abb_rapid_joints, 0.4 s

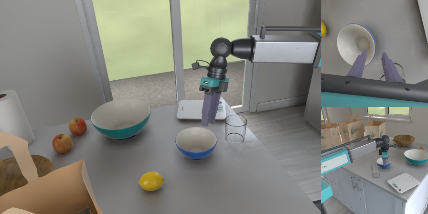R joints -74 94 175 16 -84 33, 189 731 97, -21 25 -94, 61 -72 -33, 42. Torso joints 689. Camera -579 998 635, 86 -11 -50, -18 -98 -9
MoveAbsJ [-73.6,94.2,174.6,16.1,-83.7,33.3], vmax, fine, tool0;
g_MoveTo 42.4;
Set_torso [689.1];

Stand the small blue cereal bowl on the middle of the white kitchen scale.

MoveAbsJ [-74.6,90.5,181.4,16.0,-79.8,33.2], vmax, fine, tool0;
